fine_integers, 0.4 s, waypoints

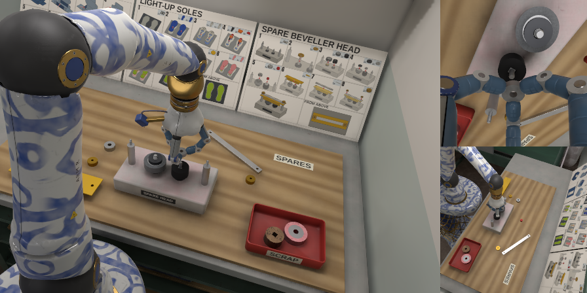R 429 -68 134, 1 0 -100, 100 0 1, 20, tips 0 -18 132, 15 8 132, -16 9 132. Base. Camera -146 -237 721, 73 10 -67, 25 -96 13
42877,-6800,13406,22126,22186,124,1991,0,-1839,13178,1481,803,13218,-1634,895,13160,0,0,0

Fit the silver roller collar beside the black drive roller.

42745,-6874,12690,22205,22268,56,507,0,-1434,12970,781,405,12813,-931,498,12759,-2,5,2
